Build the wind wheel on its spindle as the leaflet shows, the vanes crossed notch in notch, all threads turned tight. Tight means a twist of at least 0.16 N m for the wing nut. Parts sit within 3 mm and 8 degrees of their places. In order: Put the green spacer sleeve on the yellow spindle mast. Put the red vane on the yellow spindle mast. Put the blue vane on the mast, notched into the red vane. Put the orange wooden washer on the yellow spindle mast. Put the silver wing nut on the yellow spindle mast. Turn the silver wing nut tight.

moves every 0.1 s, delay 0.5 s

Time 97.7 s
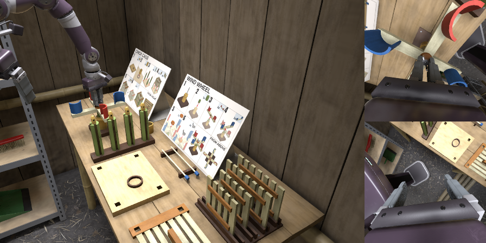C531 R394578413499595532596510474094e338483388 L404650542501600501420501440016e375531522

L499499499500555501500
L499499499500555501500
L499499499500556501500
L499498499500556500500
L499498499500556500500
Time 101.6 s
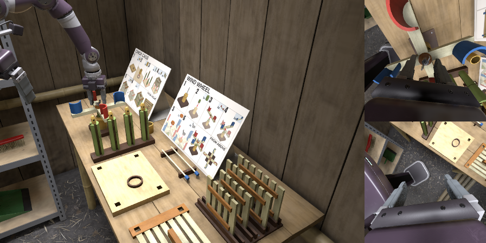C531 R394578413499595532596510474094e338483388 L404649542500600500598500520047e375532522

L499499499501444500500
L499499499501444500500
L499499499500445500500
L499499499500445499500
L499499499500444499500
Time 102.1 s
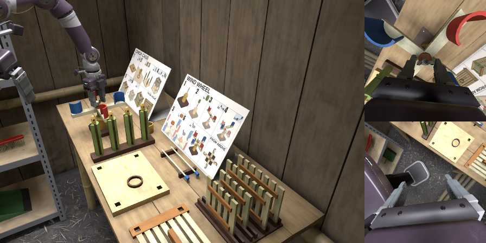C531 R394578413499595532596510474094e338483388 L404649542500600500533500595047e376531523

L499498499500444500500
L499498500500445500500
L500499500500445500500
L500499499500444499500
L499499499500444499500
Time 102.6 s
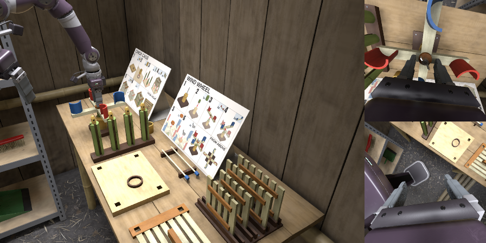C531 R394578413499595532596510474094e338483388 L404649542500600501435500576047e375531522

L499498499500444500500
L499498499500444500500
L499499499501445500500
L499499499501444500500
L499499499500444500500
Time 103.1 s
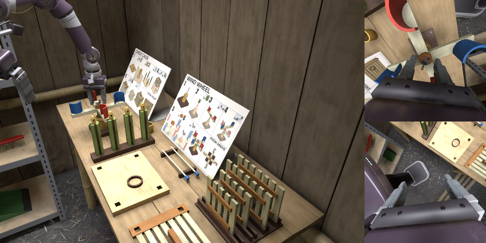C531 R394578413499595532596510474094e338483388 L404649542500600500401500483047e375531523

L499499499500445500500
L499499500501444500500
L499499500501457500500
L499499499500479499500
hold
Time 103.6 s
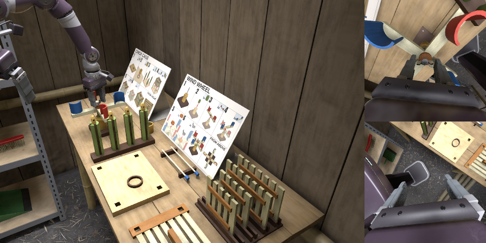C531 R394578413499595532596510474094e338483388 L404649542500600500465500406047e375531522

hold
hold
hold
hold
hold
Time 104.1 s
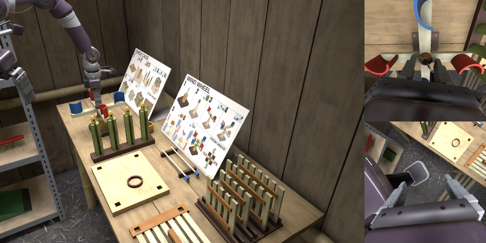C531 R394578413499595532596510474094e338483388 L404649542501600500534500406047e375531522

hold
L500500499500500500460
L500500499500500500460
L499499500500500500460
L501498500500500500484
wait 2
L500498500501512499500
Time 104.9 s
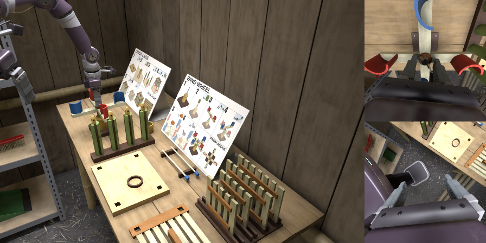C531 R394578413499595532596510474094e338483388 L403650542500600500534500406016e375532522

L500498500501534499500
L500498500500550500500
L501498500500555500500
L501498499500556500500
L500498499500557499500
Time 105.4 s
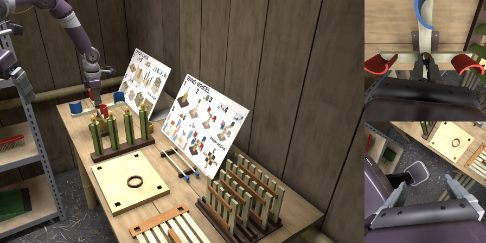C531 R394578413499595532596510474094e338483388 L403650542500600500528500404015e375532522

L500498499500556500500
L500498498500556500500
L500498498499556500500
L500498498499556500500
L499498498500555500500
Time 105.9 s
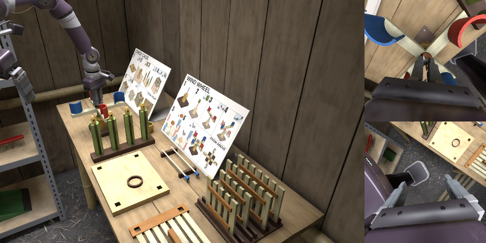C531 R394578413499595532596510474094e338483388 L404650542500600501435501424015e375532522

L499498498500555500500
L499498498499556501500
L499498498500556501500
L498498498500556500500
L498498498500556500500
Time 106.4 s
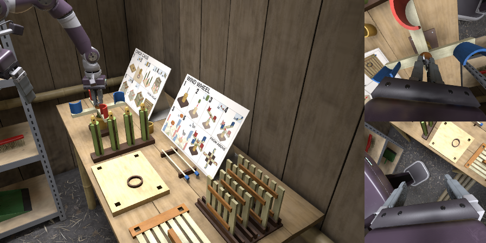C531 R394578413499595532596510474094e338483388 L404650542500600501401500517015e375532522

L498498498500556501500
L498498499500556501500
Re500500500 L498498499500556500500e503498502
L498498499500556500500
L498498500500555501500
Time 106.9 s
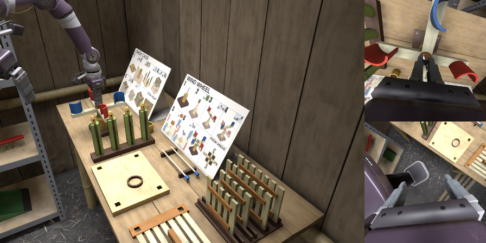C531 R394578413499595532596510474094e338483388 L404650542501600501464500593015e375532522

L498498500500555501500
L498498500500556500500
L498498500500556500500
L498498500501556500500
L499498501501556500500
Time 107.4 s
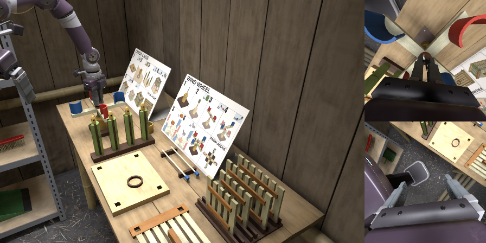C531 R394578413499595532596510474094e338483388 L404650542500600500562500578015e376532523

L499498501500556500500
L499498501500556500500
L500498501500544500500
L500498501500521500500
hold
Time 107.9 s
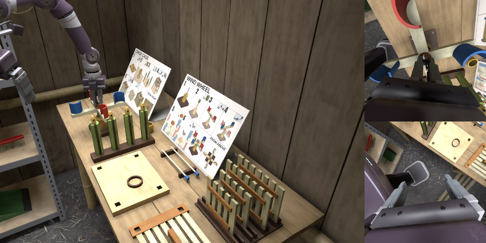C531 R394578413499595532596510474094e338483388 L404650542500600500599500486015e376532523

hold
L500498500501500500531
hold
hold
hold
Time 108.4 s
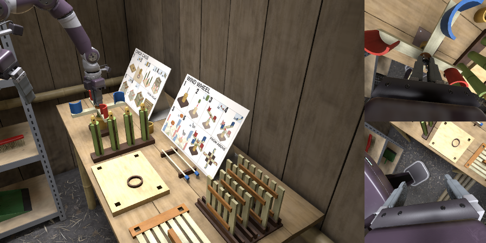C531 R394578413499595532596510474094e338483388 L404650542500600500574500433015e376532523

L499499500500496500500
L499499499500479499500
L499499499500460499500
L499499499500450500500
L499498499500449500500
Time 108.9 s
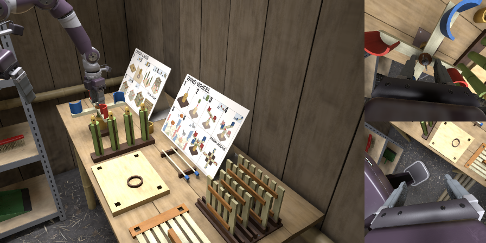C531 R394578413499595532596510474094e338483388 L404650542500600501574500432046e376532522

L499498499500449500500
L499499499500448500500
L499499500500449500500
L499498499501449500500
L499498499501449500500
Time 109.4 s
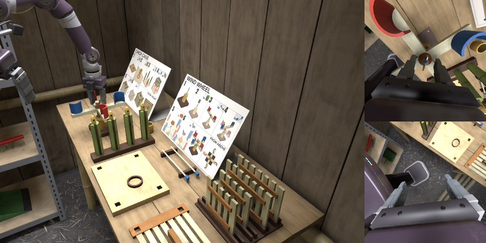C531 R394578413499595532596510474094e338483388 L404650542500600500600500494046e376532523

L499499499500449500500
L499499499500448500500
L499499499500449500500
L499498499500449500500
L499499499500452500500
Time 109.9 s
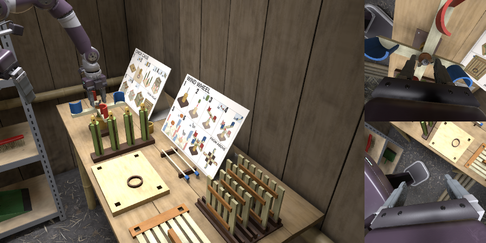C531 R394578413499595532596510474094e338483388 L404649542500600501563499578046e375531522

L499499499500470500500
hold
hold
L499499500500500499500
hold
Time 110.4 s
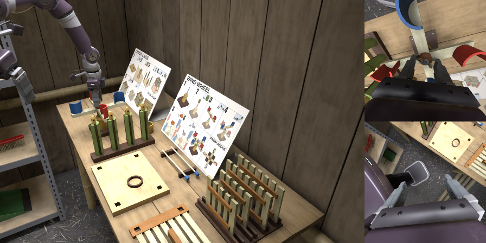C531 R394578413499595532596510474094e338483388 L404649542500600500474500596046e375532522

L499499499
L499499499500500500495
hold
L499499499500500500495
hold
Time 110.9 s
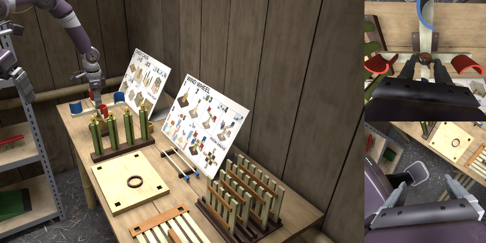C531 R394578413499595532596510474094e338483388 L404649542500600500465500594046e375532522

L499499499500500500495
hold
L499499499501500500495
hold
L499499499500500500495
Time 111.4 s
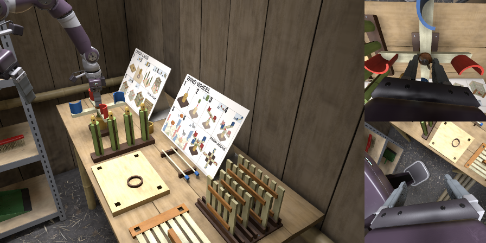C531 R394578413499595532596510474094e338483388 L404649542500600500465500594036e375532522

hold
L500499500500501500495
hold
L501498501500500500495
hold
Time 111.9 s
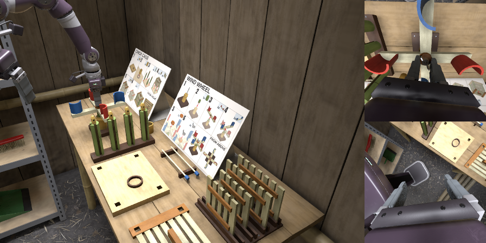C531 R394578413499595532596510474094e338483388 L404649542500600501464500593022e375532522

L502498500500500499495
hold
L501498500501504499500
L501499500501521499500
L502499500500540499500
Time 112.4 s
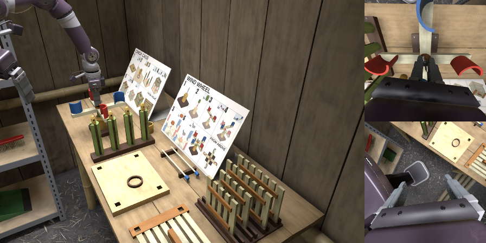C531 R393578413499595532596510474094e338483388 L403650542499600500465500594016e375532522

L502499500500549499500
L502499499500551499500
L502499499500551499500
L502499498500551500500
L501499497500552500500
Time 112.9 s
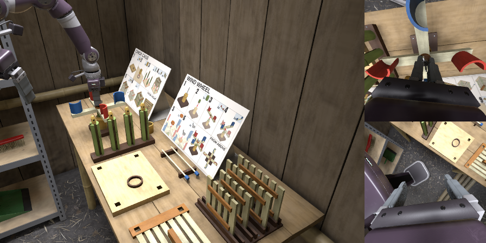C531 R393578413499595532596510474094e338483388 L403650542500600500494500600016e375532522

L501498497500551499500
L501499497499551499500
L500499496499552500500
L500499496499552500500
L499499496499548500500
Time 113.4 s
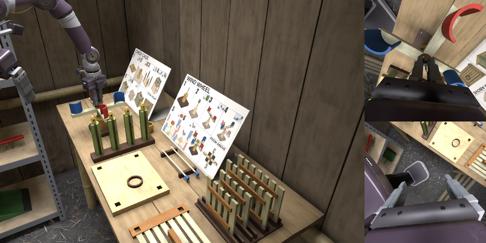C531 R393578413499595532596510474094e338483388 L403650543499600501577500564016e375532522

L499499497500531500500
L499499498500513500495
L499499498500505500495
hold
hold
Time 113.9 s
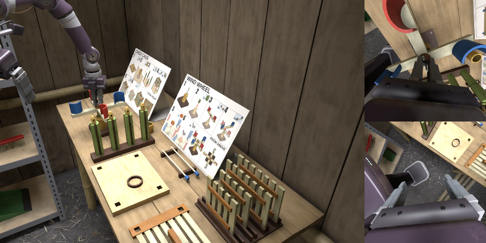C531 R394578413499595532596510474094e338483388 L404650542500600500598500479018e375532522

hold
L499499498500504500526
hold
L499498499
hold
L499494500
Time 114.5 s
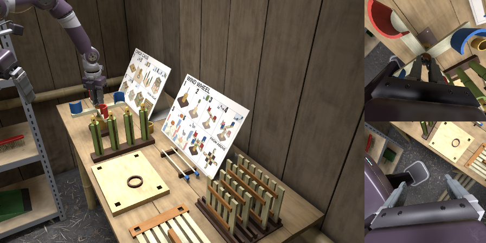C531 R394578413499595532596510474094e338483388 L404650542500600501596500471021e375532522

L499485500
L498473499
L496462497
L491457493
L486456489
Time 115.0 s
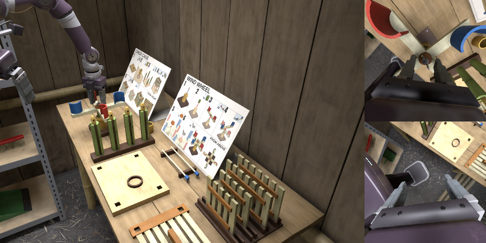C531 R394578413499595532596510474094e338483388 L404649542500600501595500467047e375531522

L482459487
L481464487
L484472489
L489480492
L493489495
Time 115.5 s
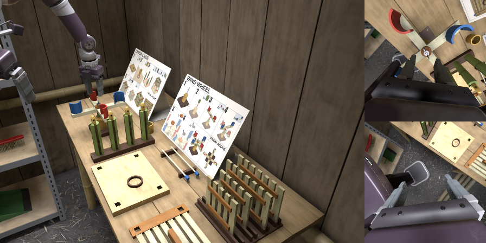C531 R394578413499595532596510474094e338483388 L401632540501600501595500467047e368515517

L496495497
hold
hold
hold
hold
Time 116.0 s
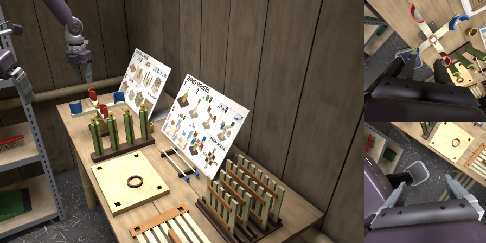C531 R394578413499595532596510474094e338483388 L394617535501600501595500467047e359504511

hold
hold
hold
hold
hold
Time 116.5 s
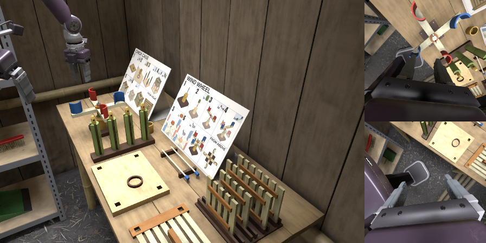C531 R394578413499595532596510474094e338483388 L393617535500600501595500467047e359504511

hold
hold
hold
hold
hold
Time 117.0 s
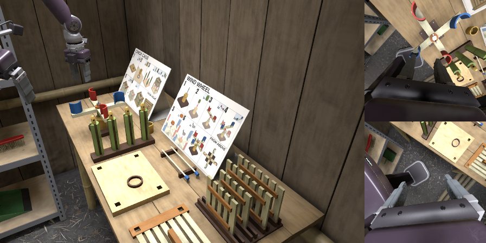C531 R394578413499595532596510474094e338483388 L393617535500600501595500467047e359504511

done
